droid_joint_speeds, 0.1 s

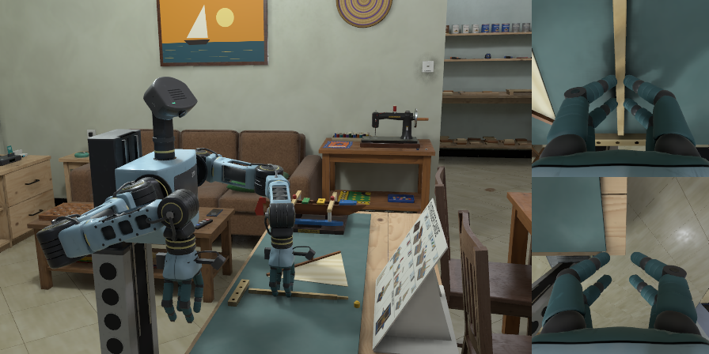R joints 107 109 -87 107 90 -109 89, 300 -542 160, 0 0 -100, 0 -100 0, 26, tips 19 -21 131, 19 21 131, -19 21 131, -19 -21 131. L joints 85 -9 -93 68 -94 86 -14, 430 -127 25, 0 0 -100, -2 -100 0, 6, tips 19 11 131, 19 -11 131, -19 -11 131, -19 12 131. Torso joints 609. Base. Camera 690 -1534 687, -20 95 -23, 98 21 -2

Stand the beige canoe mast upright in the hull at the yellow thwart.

[0.00, 0.00, 0.00, 0.00, 0.00, 0.00, 0.00, 0.77, 0.000, 0.000, 0.000, 0.000, 0.000, 0.000, 0.000, 0.000, 0.000, 0.000, 0.000, 0.000, 0.16, -0.01, 0.14, 0.02, 0.10, 0.17, 0.02, 1.00, 0.000, 0.000, 0.000, 0.000, 0.000, 0.000, 0.000, 0.000, 0.000, 0.000, 0.000, 0.000, 0.000, 0.000, 0.000, 0.00]
